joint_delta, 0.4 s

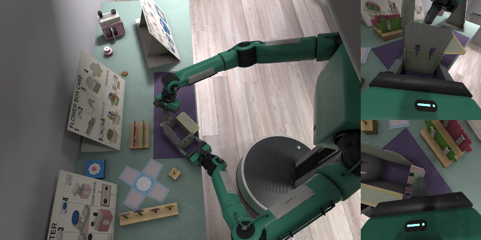R joints 70 1 -67 45 -105 72 -41, 767 69 872, 9 40 -91, 98 -20 0, 0. L joints 79 47 -123 105 -44 -34 -52, 642 156 836, 78 -54 -33, -57 -82 0, 81. Torso joints 639. Base. Camera 535 608 1989, 13 -44 -89, -97 -23 -2

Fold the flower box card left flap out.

R502522506631474542607501 L500500500500502501500495 B500500500
